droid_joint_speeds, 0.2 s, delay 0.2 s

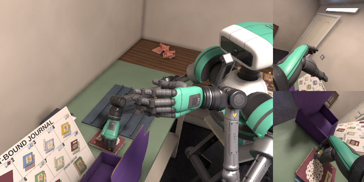R joints 30 38 -29 93 66 -69 -37, 506 -173 43, 0 -1 -100, 51 86 -1, 0, tips 16 38 122, 16 56 123, 7 44 65, -10 42 58, -22 41 53. L joints 59 30 -7 131 24 -84 99, 500 179 610, 73 -67 -11, -68 -70 -22, 96, tips 15 12 123, 21 -106 124, 4 -106 125, -13 -107 122, -28 -104 102. Torso joints 292. Base. Camera 708 705 979, -27 -79 -56, -96 28 6

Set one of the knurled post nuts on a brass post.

[-0.30, -0.38, 0.11, 0.33, -1.45, -0.36, 1.70, 1.00, 0.000, 0.006, -0.003, 0.000, 0.000, 0.000, 0.000, 0.000, 0.000, 0.000, 0.000, 0.000, -0.002, 0.000, -0.005, 0.00, 0.00, 0.00, 0.00, 0.00, 0.00, 0.00, 0.00, 0.000, 0.000, 0.000, 0.000, 0.000, 0.000, 0.000, 0.000, 0.000, 0.000, 0.000, 0.000, 0.000, 0.000, 0.000, 0.000, 0.000, 0.000, 0.00]
